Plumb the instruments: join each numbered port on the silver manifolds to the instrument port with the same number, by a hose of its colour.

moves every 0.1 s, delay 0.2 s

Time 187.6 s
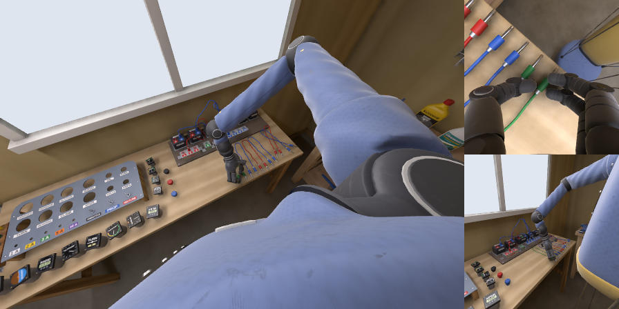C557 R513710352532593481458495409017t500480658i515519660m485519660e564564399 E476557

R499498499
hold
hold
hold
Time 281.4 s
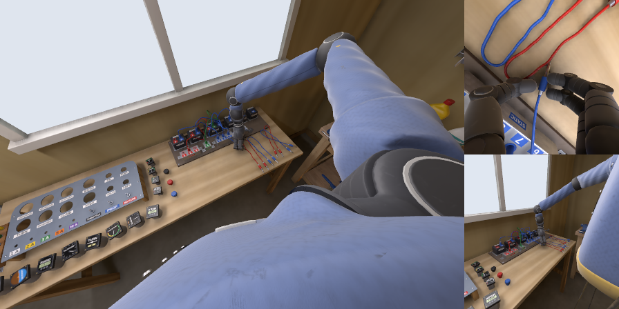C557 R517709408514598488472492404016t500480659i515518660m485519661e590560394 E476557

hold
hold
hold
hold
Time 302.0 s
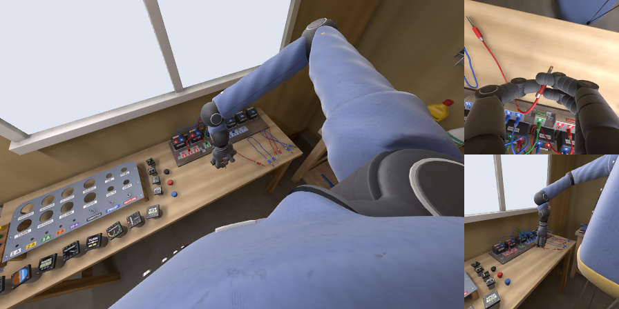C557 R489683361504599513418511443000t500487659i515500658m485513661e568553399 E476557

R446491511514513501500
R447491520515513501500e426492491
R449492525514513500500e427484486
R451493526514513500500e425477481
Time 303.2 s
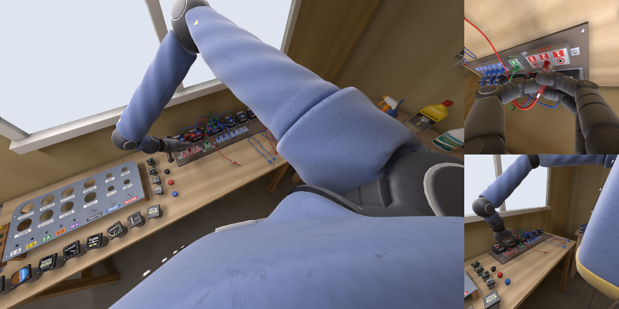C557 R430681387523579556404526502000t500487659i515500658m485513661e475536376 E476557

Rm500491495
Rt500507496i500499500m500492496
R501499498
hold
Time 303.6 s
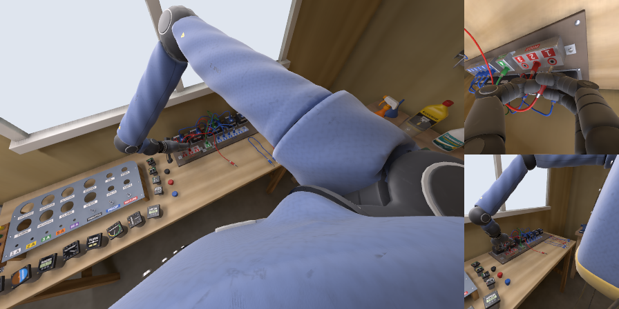C557 R427687391524578557404527504000t500487659i515500658m485513661e470540372 E476557

hold
hold
R501500499
hold
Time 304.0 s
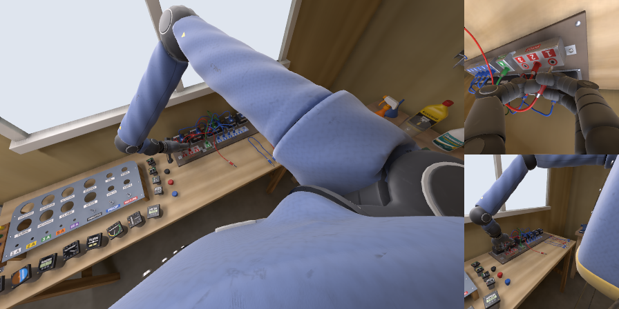C557 R427687391523578558404526503000t500487659i515500658m485513661e470539373 E476557

R500499499
hold
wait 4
R500503499
R501507500
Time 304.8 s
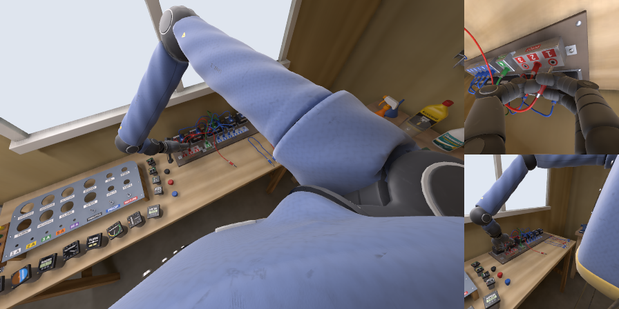C557 R427688391523578557404526503000t500487659i515500658m485513661e470540373 E476557

R501509501
R501508502
R500506503
R500504503
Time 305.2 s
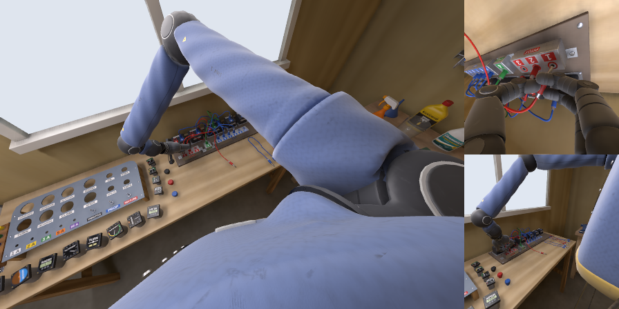C557 R427691391524578557404527503000t500487659i515500658m485513661e470542373 E476557

R500503502
R500502502
R500501501
R500500499
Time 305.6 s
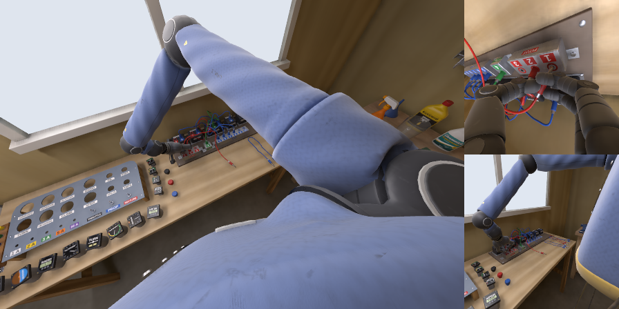C557 R428693393524578557404526503000t500487659i515500658m485513661e471544373 E476557

R499500498
R499500498
R499499496
R498497493
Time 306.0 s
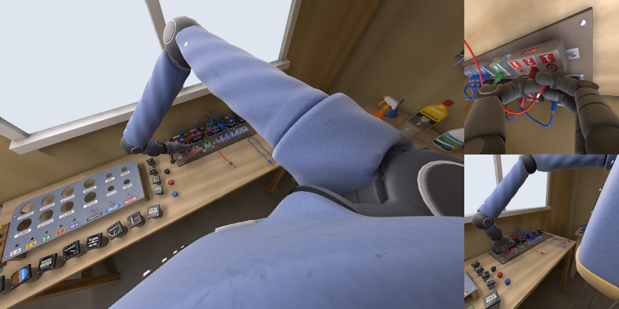C557 R427694393524578558404526503000t500487659i515500658m485513661e471545373 E476557

R497496491i500498499
R497497491t500505497i500500499m500494497
R497498491
R497499491t500506497m500493497
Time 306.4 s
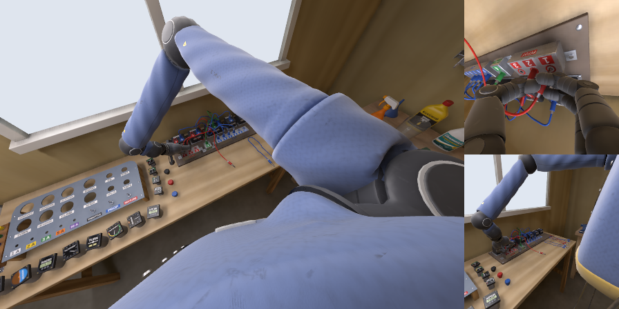C557 R427693391523578558404526503000t500487659i515500658m485513661e470545372 E476557

R498500493t500505497e495501498
R499501495i500499500
R499500496m500492496
hold
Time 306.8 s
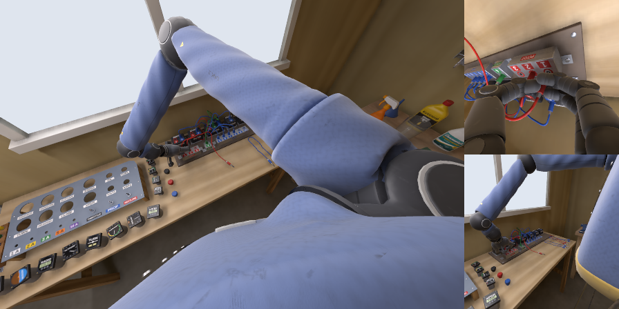C557 R426693389523578558404526503000t500487659i515501658m485514662e468544371 E476557

hold
hold
R500500499t500507496i500498499m500490495
R500502499t500511493i500495497m500487493
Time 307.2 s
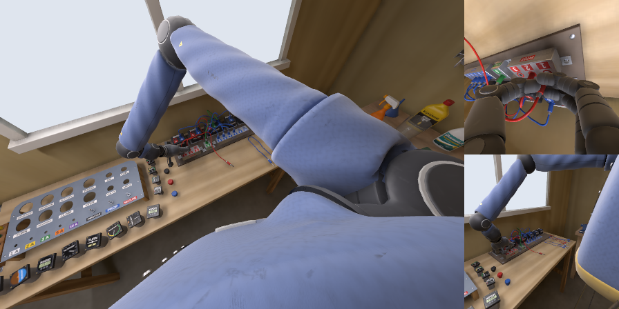C557 R426693388523578558404526503000t500487659i515501658m485514662e468544371 E476557

R500504498t500515491i500492495m500484491
R500505498t500516489i500491494m500483490
R500506498t500518488i500491494m500481489
R500507498t500520486i500490493m500479487
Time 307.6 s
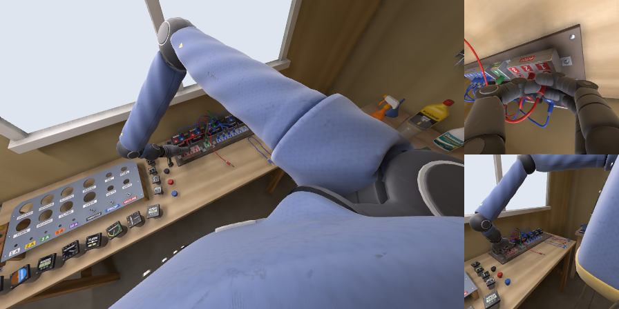C557 R426694388523578558404526503000t500487659i515498657m485514662e467545371 E476557

R500507498m500478487
R500506498i500489493
R500507498497500501500t500520486
R500507498492500503500
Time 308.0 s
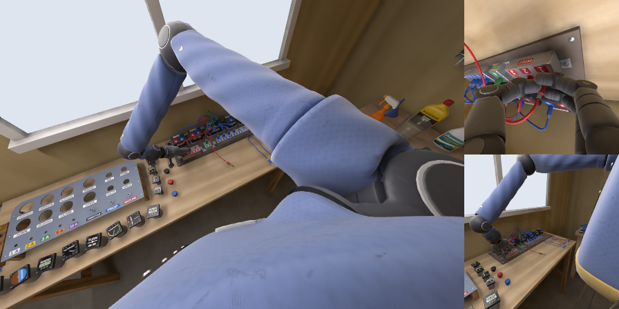C557 R426695388523578558404526504000t500488659i515497657m485514662e467546371 E476557

R500508498488499505500
R500509498486499505500
R500509497486500505500
R499510497486500505500
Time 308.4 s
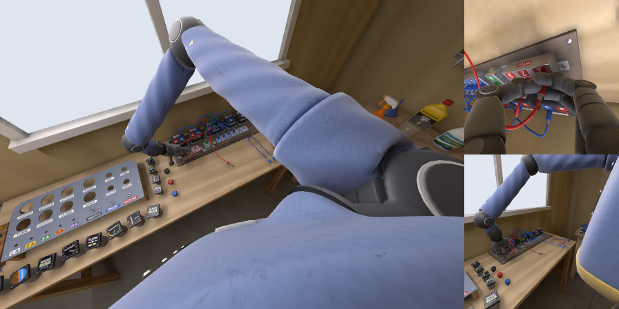C557 R425697389519585549402522501000t500488658i515496657m485514661e473545376 E476557

R499511496489500504500
R499511496
R499509497
R499510497
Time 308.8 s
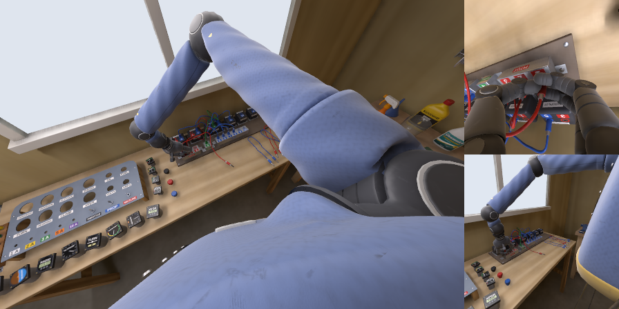C557 R425699389514592536401516498000t500488658i515496657m485514661e485545383 E476557

R500512497499500499500
R500514498
R501515498
R500499500500500500500
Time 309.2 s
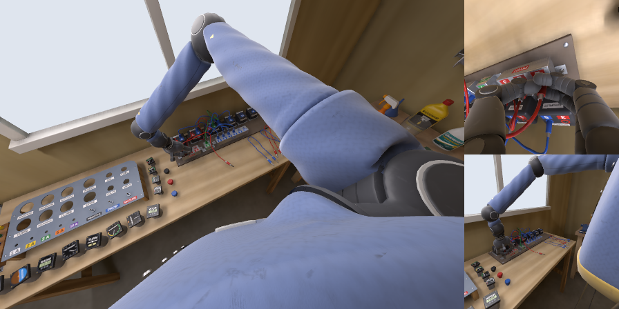C557 R425700390515592535401516499000t500488657i515496656m485514661e486546384 E476557

hold
R499500500
hold
hold
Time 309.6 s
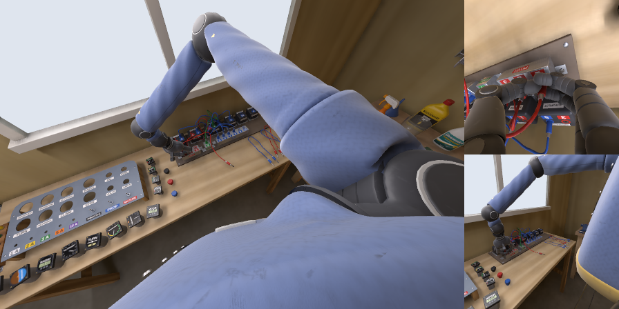C557 R426699389514593535401516499000t500488657i515496656m485514661e487546384 E476557

R499499499t500513492i500494496m500486493
Rt500503498i500498499m500496498e505508503
R499498499t500499500i500501500m500501500
R500497498t500498500i500502500m500502500e505506503
R500488493t500497500i500503500m500503500e507502504
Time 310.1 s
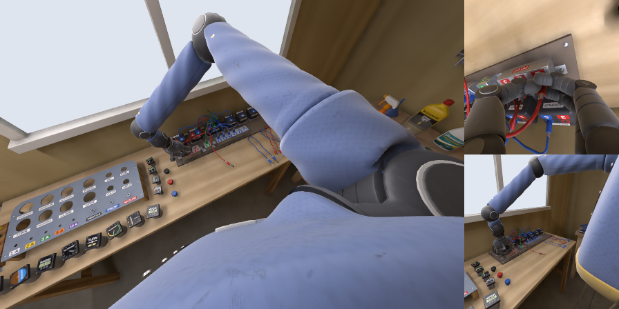C557 R426699389514592535401516499000t500487658i515496657m485514662e488546384 E476557

R500478485t500495499i500508500m500505499e505495503
R500465473t500495500i500515502m500506498
R503461463500499500500i500516503m500504499
R513465465497492501500t500499501i500513503m500499499
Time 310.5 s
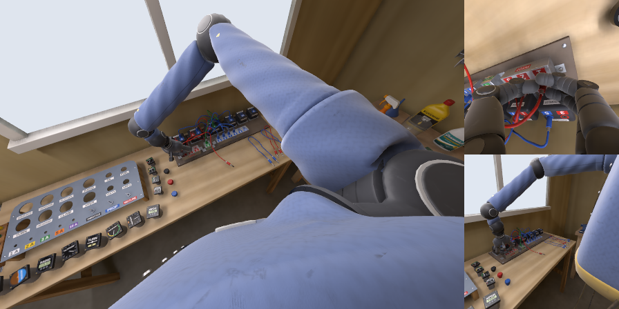C557 R426695386514593535401516499003t500483658i515500657m485518662e491546385 E476557

R527476473493485501500
R540490487490479501500e556485522
R546502497487476501500e570490524
R548507503486474500500i500501500m500499500
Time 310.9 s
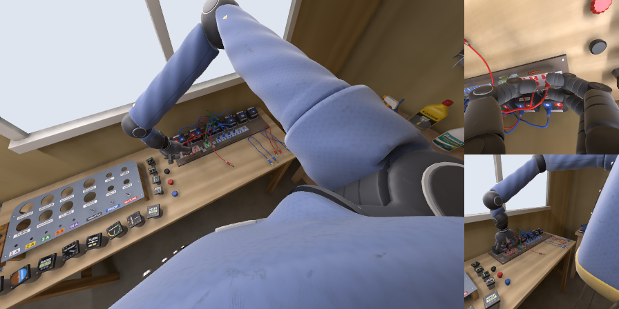C557 R432682373509594532402514487015t500480658i515517660m485520660e498536389 E476557

R548507503486474500500
R547507502487474498500
R546507502487474497500
R545507502487474496500e561515507
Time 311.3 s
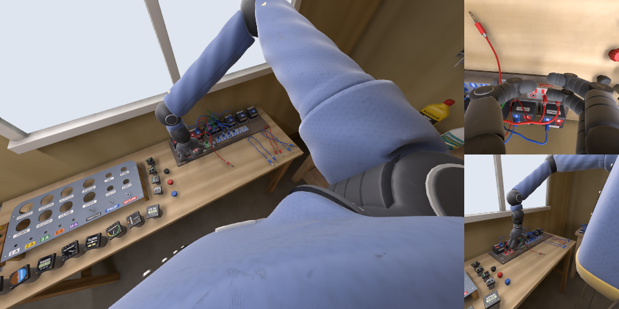C557 R450683372500599516413508451016t500480658i515518660m485519660e526533397 E476557

R545507504488474495500e561529505
R546508504489474493500e548526503
R546508503489474492500e534524500
R544506503490474491500e519512500
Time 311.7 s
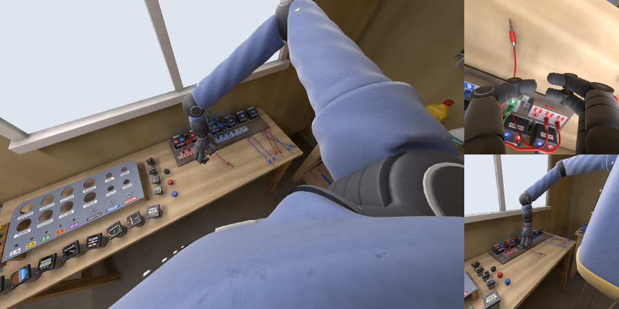C557 R469687373503600499438501421015t500480659i515518660m485519660e551539400 E476557

R543511502492475490500
R535521502494479491500
R527535500496484492500
R515536500498491495500
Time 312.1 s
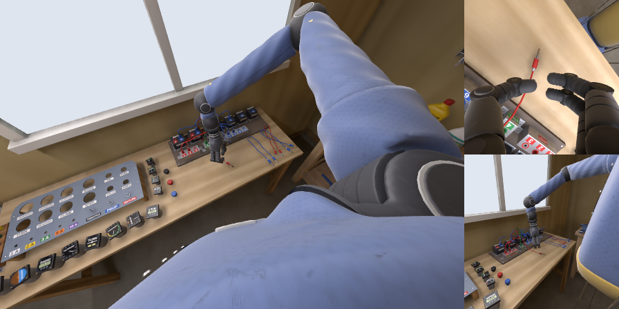C557 R489691375517598488471493405015t500480659i515518660m485519660e560544400 E476557

R504526500e496524499
R500513500
hold
hold
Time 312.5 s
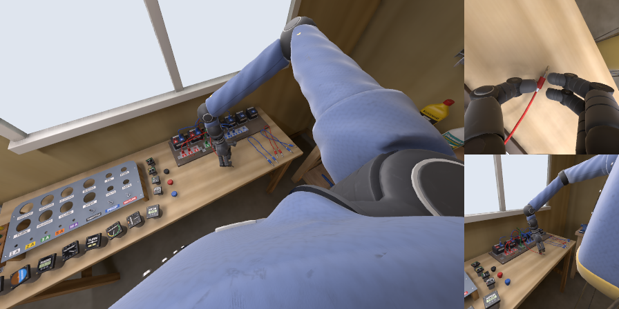C557 R497705375526596487485490402015t500480659i515518660m485519660e556554400 E476557

hold
R499499499
hold
hold
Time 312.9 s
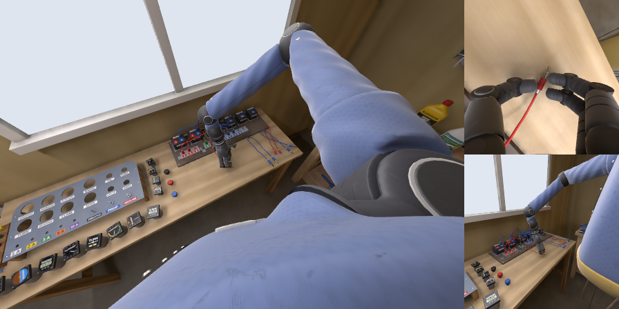C557 R497707375526596487485491402015t500480659i515518660m485519660e556556400 E476557

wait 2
R499500499
R499502500500501500500
R499504500500502500500
R499504500
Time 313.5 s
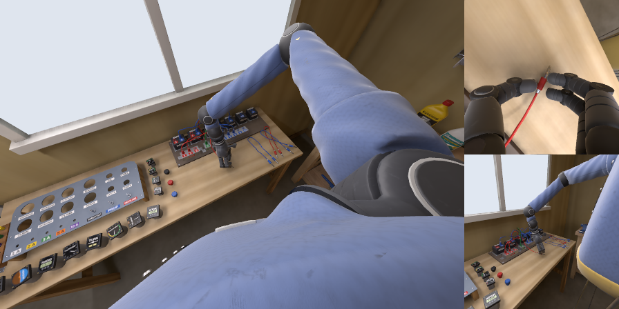C557 R497707376526596487485491402015t500480659i515518660m485519660e556556400 E476557

R499504500
R499504499
R499504499
R500503499500500500500
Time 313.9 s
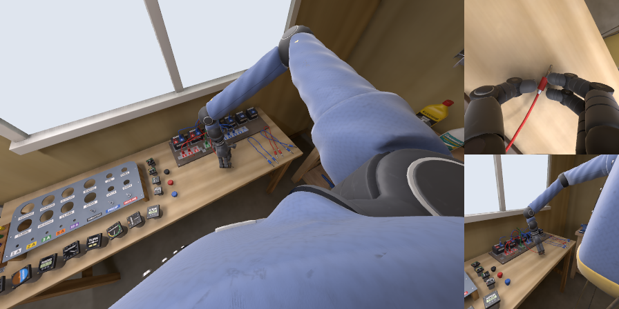C557 R496709376526596487483491402015t500480659i515518660m485519660e556558400 E476557

R500503499e505510499
R500502499e506510499
R500501498e504508499
R499498499e499499500
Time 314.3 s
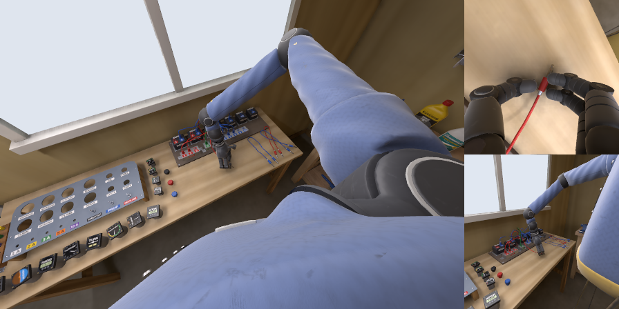C557 R496711376526596486483491402015t500480659i515518660m485519660e556560400 E476557

hold
Ri500501501
R500499498
hold
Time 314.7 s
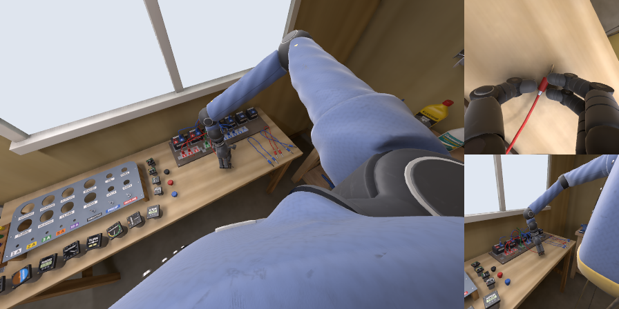C557 R496712376526596486483491402015t500480659i515518660m485519660e556560399 E476557

hold
hold
hold
Ri500501501
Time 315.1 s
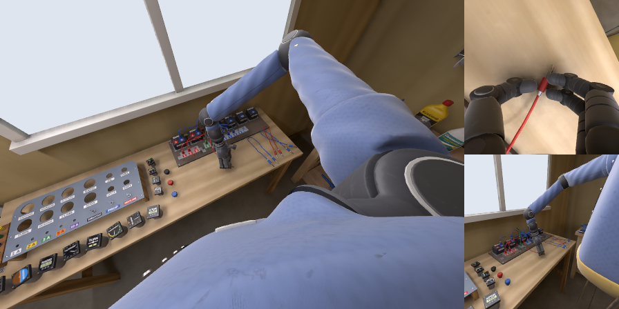C557 R496712376526596486483490402015t500480659i515518660m485519660e557560399 E476557

hold
hold
hold
Rt500504500i500496500m500496500
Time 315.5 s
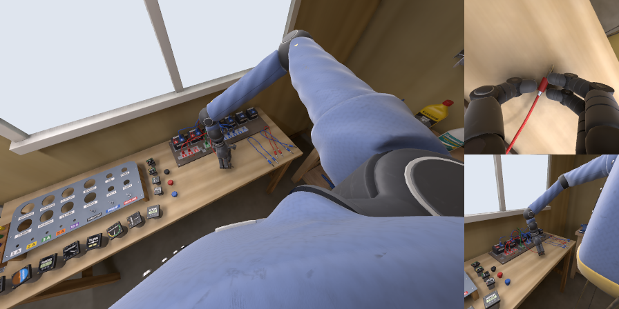C557 R496711376526596486483490402016t500480659i515519660m485519660e557560399 E476557

Rt500505500i500495500m500495500
Ri500495500m500495500
Rt500504500i500495500m500495500
Rt500499500i500495500m500499500
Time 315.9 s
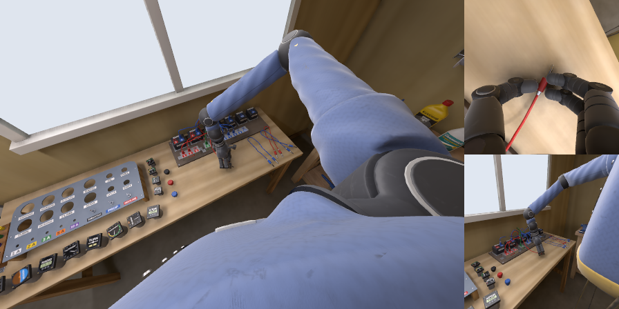C557 R496711376526596486483490402012t500483659i515517660m485517660e557560399 E476557

Ri500496500m500500499
Ri500496500m500500499
Rt500503499i500500499m500498499
Rt500506497i500499499m500495498
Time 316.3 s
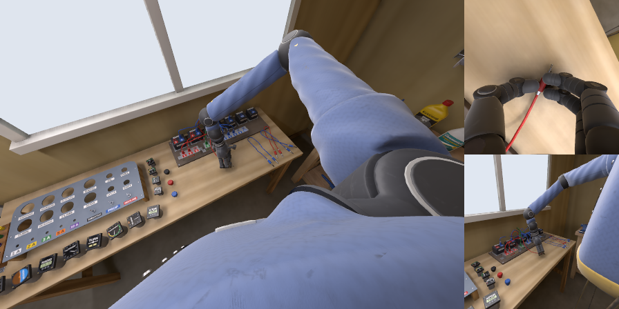C557 R496711376526596486483490402005t500484659i515510659m485514660e557560399 E476557

Rt500508496i500497498m500493497
Rt500506497i500498499m500494497
Ri500498499m500492496
hold
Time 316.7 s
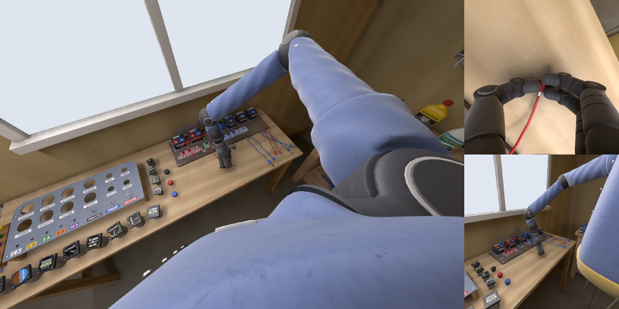C557 R496712376525596486483490402003t500486658i515508658m485514661e557560399 E476557

Rt500506497i500499500m500491496
Ri500499500
Ri500499500
Rt500506497i500499500m500490495
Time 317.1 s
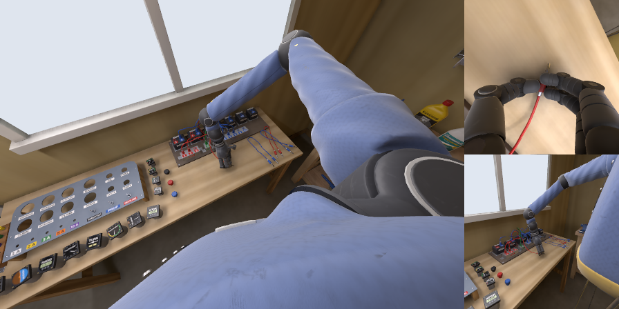C557 R496712376525596486483491402002t500486658i515506658m485515661e557560399 E476557

Rt500507497i500499500
Rm500489495
Rt500507496i500499499
Rt500507496i500498500m500488494
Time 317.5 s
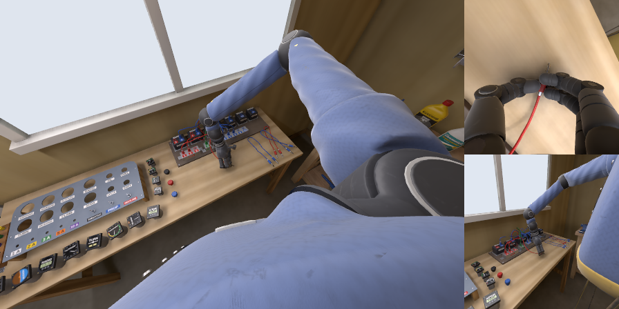C557 R496712376525596486483491402001t500486659i515505658m485515661e557560399 E476557

Rt500508496
Ri500499500
Ri500499499m500487493
Rt500508495
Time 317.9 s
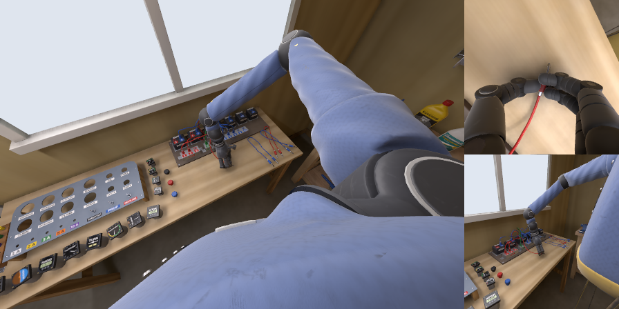C557 R496712376525596486483490402000t500487659i515503657m485515662e557560399 E476557

R500499498
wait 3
Rt500504498m500493497
Rt500501500m500499500
Rt500498500i500502500m500502500
Rt500497500i500503500m500503500
